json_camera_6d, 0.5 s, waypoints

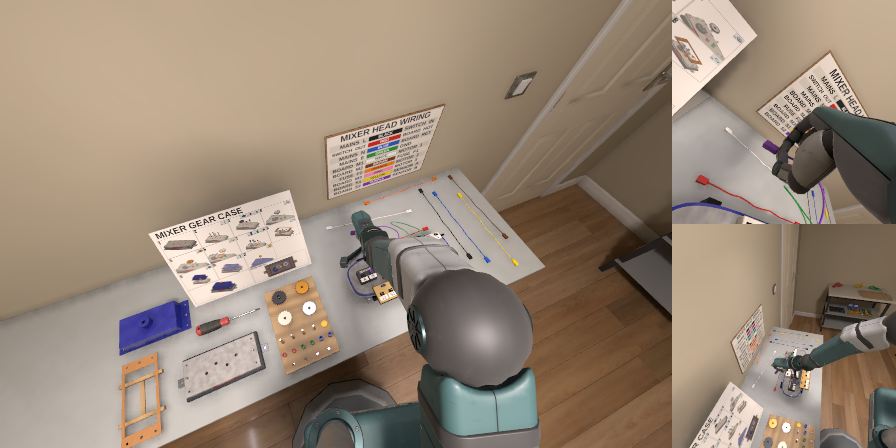R 75 25 831, 7 30 95, -21 -93 31, 0, tips 18 41 107, 19 52 108, 6 45 63. Base. Head 82 58. Camera 930, 0 -53 -85
{"arm": {"position": [0.075, 0.025, 0.831], "rotation": [-0.975, 0.223, 0.003, -0.211, -0.929, 0.305], "gripper": 0.000, "thumb": [0.018, 0.041, 0.107], "index": [0.019, 0.052, 0.108], "middle": [0.006, 0.045, 0.063]}, "base": [0.000, 0.000, 0.000], "head": [1.432, 1.014]}

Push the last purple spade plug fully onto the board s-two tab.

{"arm": {"position": [0.077, -0.016, 0.893], "rotation": [-0.952, -0.297, -0.080, 0.220, -0.838, 0.499], "gripper": 0.000, "thumb": [0.023, 0.068, 0.084], "index": [0.026, 0.027, 0.085], "middle": [0.006, 0.045, 0.063]}, "base": [0.000, 0.000, 0.000], "head": [1.431, 1.014]}
